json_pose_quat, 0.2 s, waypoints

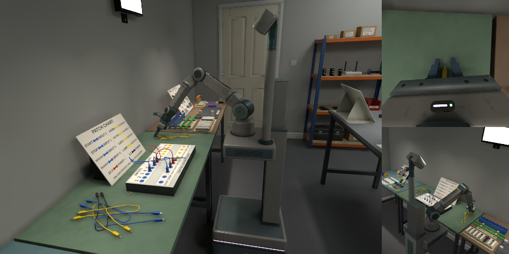R 719 -70 19, 56 10 -82, 17 -99 0, 27. Base. Camera 36 1477 639, 24 -92 -32, -97 -23 -5
{"arm": {"position": [0.719, -0.070, 0.019], "rotation": [0.027, -0.950, -0.082, -0.299], "gripper": 0.027}, "base": [0.000, 0.000, 0.000]}

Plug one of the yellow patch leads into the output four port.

{"arm": {"position": [0.719, -0.070, 0.032]}}
